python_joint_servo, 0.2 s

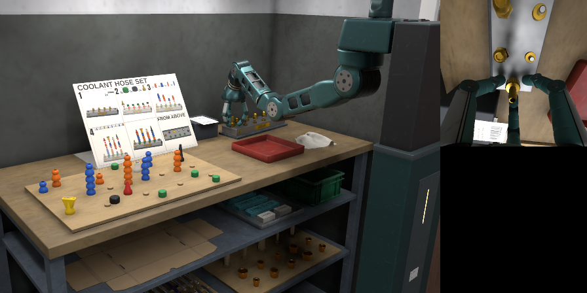R joints 6 59 62 -9 -82 -168, 696 -78 60, 0 0 -100, -94 33 0, 35, tips 0 -26 152, 23 13 152, -23 13 152. Torso joints 558. Base. Camera -666 1162 548, 72 -62 -31, -65 -76 2
arm.servo_j([0.098, 1.026, 1.090, -0.157, -1.434, -2.936])
arm.gripper.move(0.035)
arm.move_thumb(0.000, -0.026, 0.152)
arm.move_index(0.023, 0.013, 0.152)
arm.move_middle(-0.023, 0.013, 0.152)
torso.move(0.558)
base.move(0.000, 0.000, 0.000)

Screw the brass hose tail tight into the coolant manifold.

arm.servo_j([0.096, 1.027, 1.086, -0.171, -1.435, -2.918])
arm.gripper.move(0.027)
arm.move_thumb(0.000, -0.021, 0.152)
arm.move_index(0.020, 0.011, 0.152)
arm.move_middle(-0.019, 0.011, 0.152)
